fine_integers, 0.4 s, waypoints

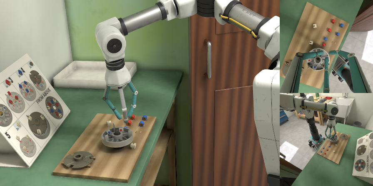R 595 -47 109, 5 -17 -98, -96 -28 0, 23, tips 0 -18 200, 16 9 200, -15 9 200. Base. Camera -205 874 722, 57 -72 -40, -80 -60 -6
59474,-4711,10933,24254,-18137,2194,2339,0,-1840,19987,1566,896,19957,-1534,911,19989,0,0,0

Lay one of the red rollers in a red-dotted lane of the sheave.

60725,-6134,10127,29951,-8673,3215,2324,0,-1845,19984,1573,905,19952,-1487,875,19984,0,-90,0
